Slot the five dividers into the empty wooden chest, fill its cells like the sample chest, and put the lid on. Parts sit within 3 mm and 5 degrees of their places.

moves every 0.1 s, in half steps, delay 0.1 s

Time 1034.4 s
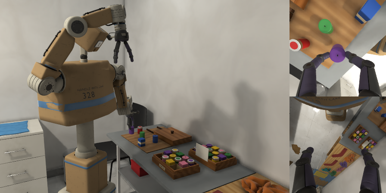C511 R474514559512599493549500587126t500426646i500574647e422476525 L473660726513599496470501405037t500527646i500473646e463605661

L558454454
L575476439e525510457
L584488430
L583494426
L581496423
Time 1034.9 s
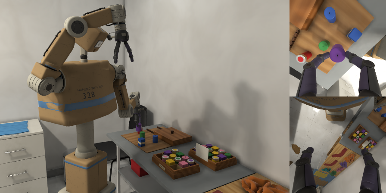C511 R474514559512599493549500587126t500426646i500574647e422476525 L491652713513599496470500405037t500527646i500473646e467607651

L580496421
L574498420
L574498415
L570498413
L568496410
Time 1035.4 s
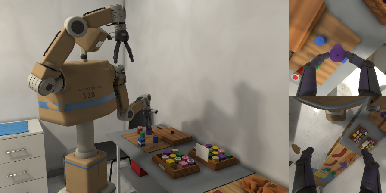C511 R474514559512599493549500587126t500426646i500574647e422476525 L512652691513599496470500405037t500527646i500473646e467609640

L563496410
L561496407
L557498405
L551498404
L549496400
